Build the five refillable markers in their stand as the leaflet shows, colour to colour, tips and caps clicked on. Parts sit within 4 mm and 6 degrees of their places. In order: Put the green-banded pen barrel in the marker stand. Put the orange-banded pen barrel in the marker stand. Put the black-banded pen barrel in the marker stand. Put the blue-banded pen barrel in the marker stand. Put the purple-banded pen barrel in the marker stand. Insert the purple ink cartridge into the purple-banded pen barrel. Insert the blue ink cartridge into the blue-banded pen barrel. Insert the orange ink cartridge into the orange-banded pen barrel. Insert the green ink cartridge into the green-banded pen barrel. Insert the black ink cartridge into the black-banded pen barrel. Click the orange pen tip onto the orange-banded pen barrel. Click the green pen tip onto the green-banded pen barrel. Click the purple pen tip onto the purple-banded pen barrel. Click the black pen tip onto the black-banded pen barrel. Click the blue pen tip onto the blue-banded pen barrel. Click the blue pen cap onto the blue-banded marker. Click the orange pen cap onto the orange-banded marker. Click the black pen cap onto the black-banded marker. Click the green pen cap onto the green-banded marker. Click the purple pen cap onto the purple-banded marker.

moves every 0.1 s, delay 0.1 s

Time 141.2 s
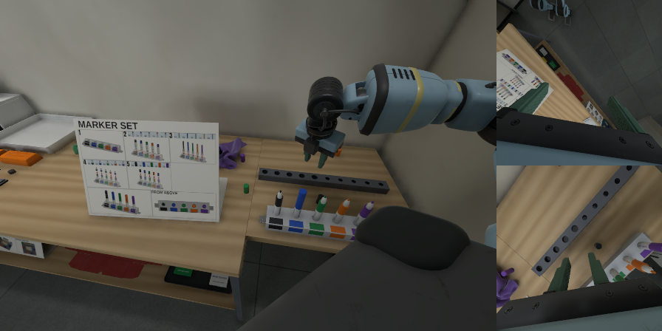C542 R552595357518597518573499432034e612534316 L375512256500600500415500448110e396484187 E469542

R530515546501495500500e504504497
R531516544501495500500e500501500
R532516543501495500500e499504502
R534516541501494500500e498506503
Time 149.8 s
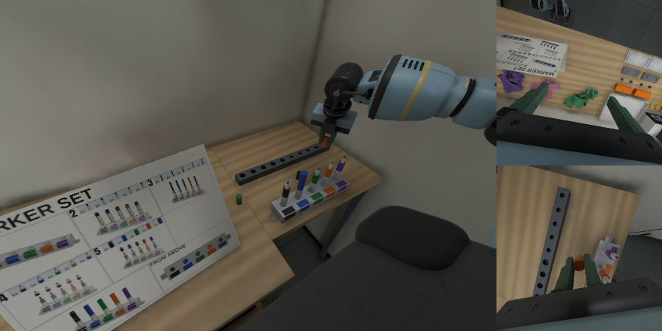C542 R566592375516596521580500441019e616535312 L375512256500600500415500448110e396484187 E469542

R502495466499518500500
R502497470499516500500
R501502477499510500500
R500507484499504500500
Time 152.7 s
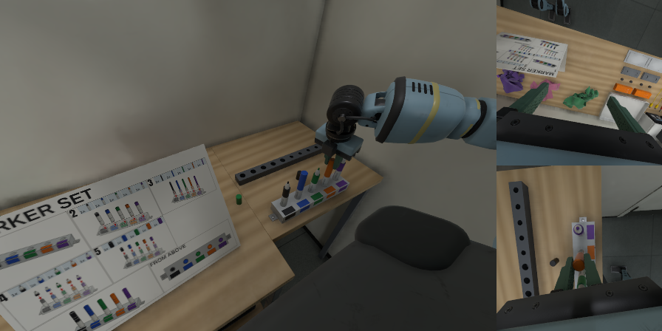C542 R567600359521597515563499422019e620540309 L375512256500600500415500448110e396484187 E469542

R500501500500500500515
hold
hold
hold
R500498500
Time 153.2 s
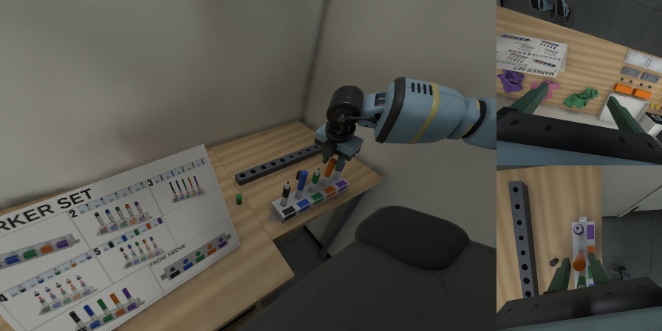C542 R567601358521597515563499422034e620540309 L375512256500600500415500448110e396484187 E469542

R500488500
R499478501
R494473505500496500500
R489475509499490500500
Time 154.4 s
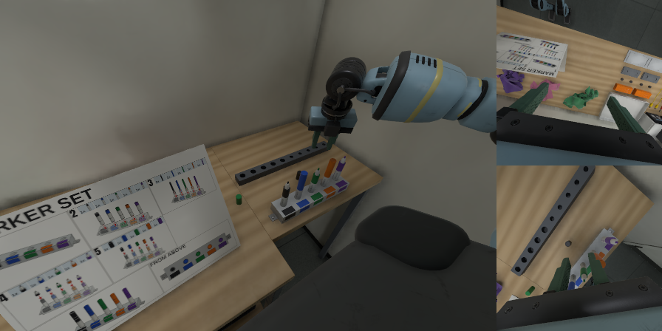C542 R556589368504598518600497494034e616536313 L375512256500600500415500448110e396484187 E469542

R490510508497467501500
R491514507498468500500
R490525508498476500500
R489536509499485501500e489503510
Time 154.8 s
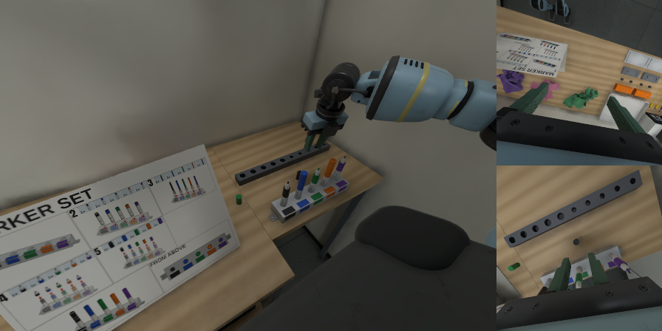C542 R552595371495599514592499540034e613537315 L374512256500600500415500448110e396484187 E469542

R492545507e490505509
R496546505500498500500e490506508
R498540502e491509507
R499527501
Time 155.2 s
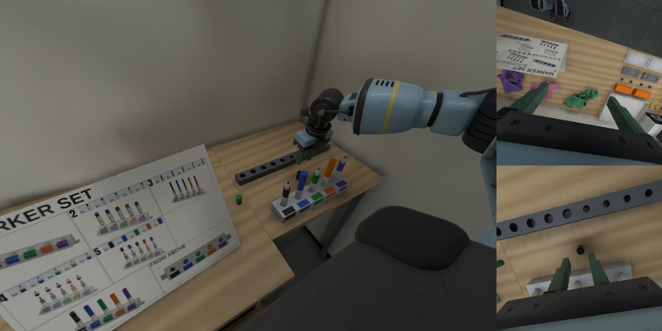C542 R549611374494599512588500548034e609538318 L374512256500600500415500448110e396484187 E469542

R500514499
hold
R500500500
hold
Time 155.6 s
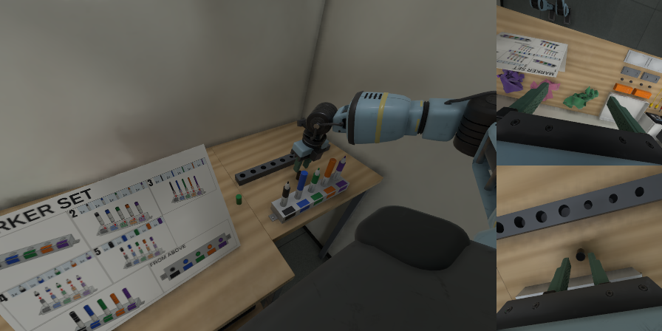C542 R549619374494599512588500548034e608541319 L375512256500600500415500448110e396484187 E469542

R500502500
R501512501
R501522501500501501500
R501525501
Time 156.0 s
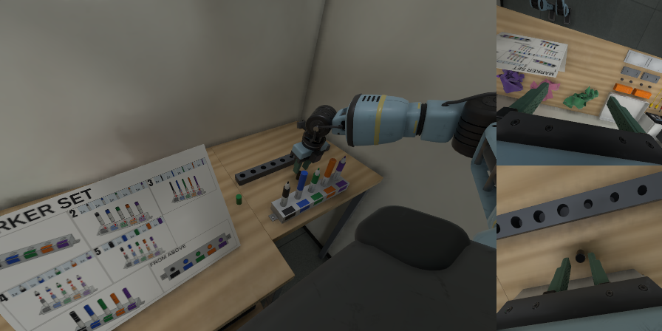C542 R549623374493599512588500548034e607542320 L375512256500600500415500448110e396484187 E469542

R501521500
R500512499
R500504500
hold
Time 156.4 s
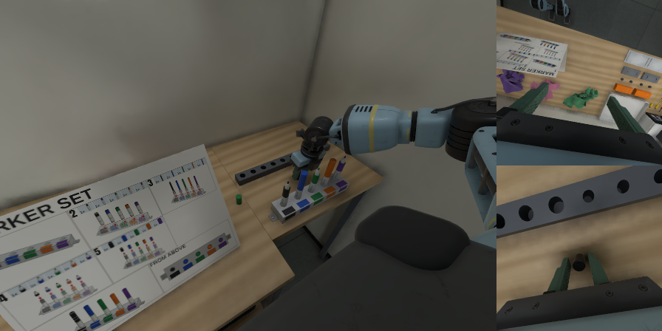C542 R549629374493599512588500547034e606544321 L375512256500600500415500448110e396484187 E469542

R500500500
R500500500500500500466
hold
R500500500
hold
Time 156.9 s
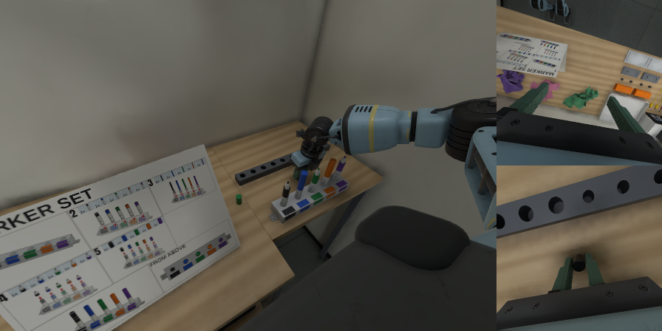C542 R549629374493599512588500547019e606544321 L375512256500600500415500448110e396484187 E469542

R499498500
R498490499
R495480497
R486473490
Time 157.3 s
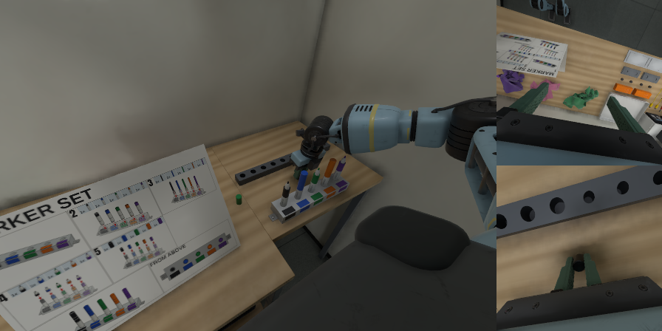C542 R549626374493599512588500547019e607543320 L375512256500600500415500448110e396484187 E469542

R476469483e498487501
R470469478500499499500e494485503
R469469475e492487504
R472469471e494489503
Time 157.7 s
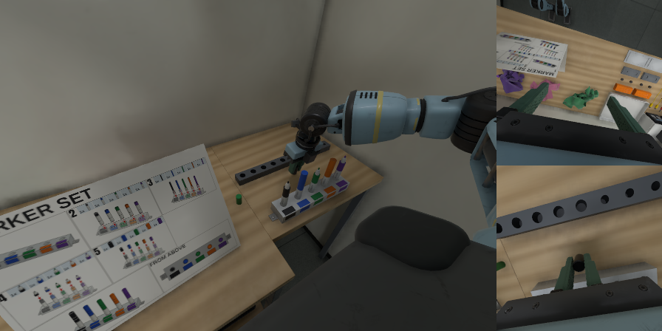C542 R538613366493599513588500548019e605537321 L375512256500600500415500448110e396484187 E469542

R477470468500500500500e496489500
R483470464e500489498
R489470462
R494472461500500499500
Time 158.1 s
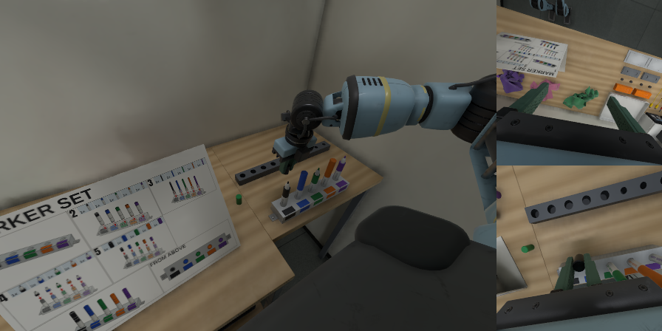C542 R530602354494599513588499548019e604534321 L374512256500600500415500448110e396484187 E469542

R496476463
R497487473
R498497483
R499502492
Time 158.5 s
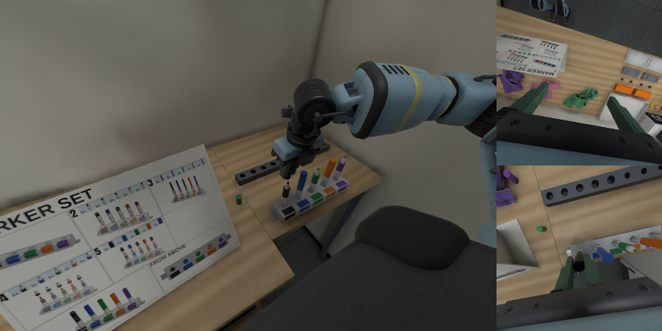C542 R527592339494599514588498548019e606531319 L374512256500600500415500448110e396484187 E469542

hold
hold
hold
R502505500499500501500
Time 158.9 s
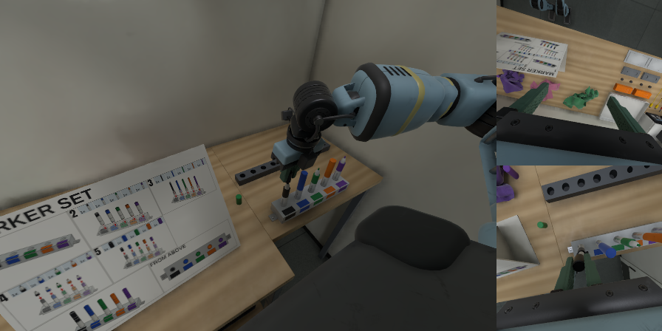C542 R527593337494599513588499548019e606532319 L374512256500600500415500448110e396484187 E469542

R504510501498500501500
R503516501
R501519500
R499519500
